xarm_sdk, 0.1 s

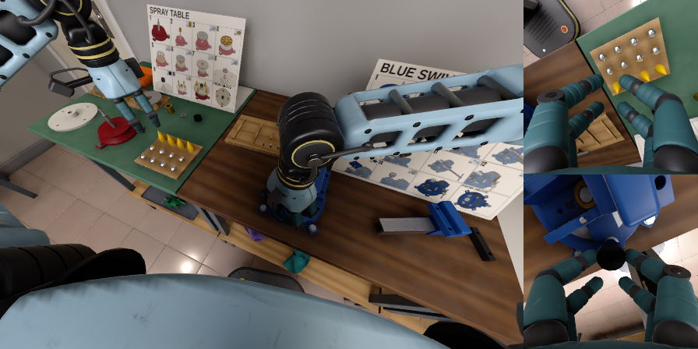R 282 -8 94, 0 0 -100, -62 -78 0, 26, tips 18 -21 131, 19 22 131, -19 17 130, -19 -17 130. L 399 350 181, 0 0 -100, 62 79 0, 16, tips 19 17 131, 19 -16 131, -19 -16 131, -19 16 131. Base. Camera 123 15 455, 55 10 -83, 19 -98 0
right.set_servo_cartesian([282.0, -8.4, 94.3, 179.9, 0.0, -38.6])
right.set_gripper_position(199)
right.move_thumb(18.1, -20.6, 130.8)
right.move_index(18.6, 21.8, 130.9)
right.move_middle(-18.6, 17.5, 130.2)
right.move_ring(-18.6, -17.3, 130.0)
left.set_servo_cartesian([399.4, 350.5, 181.0, -179.9, 0.1, 141.9])
left.set_gripper_position(122)
left.move_thumb(18.8, 16.6, 131.0)
left.move_index(18.6, -15.6, 130.7)
left.move_middle(-18.6, -16.0, 130.8)
left.move_ring(-18.6, 15.7, 130.9)
base.move(0.0, 0.0, 0.0)

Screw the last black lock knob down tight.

right.set_servo_cartesian([291.6, -1.8, 94.6, 179.8, 0.0, -73.9])
right.set_gripper_position(68)
right.move_thumb(18.1, -4.4, 124.3)
right.move_index(18.6, -4.8, 118.9)
right.move_middle(-18.6, -6.3, 118.4)
right.move_ring(-18.6, 5.5, 119.2)
left.set_servo_cartesian([399.3, 350.3, 181.2, -179.9, 0.1, 141.9])
left.move_thumb(19.3, 15.8, 131.1)
left.move_index(18.6, -16.0, 130.8)
left.move_middle(-18.6, -16.3, 130.9)
left.move_ring(-18.6, 16.1, 131.0)
base.move(-0.1, -0.1, 0.0)
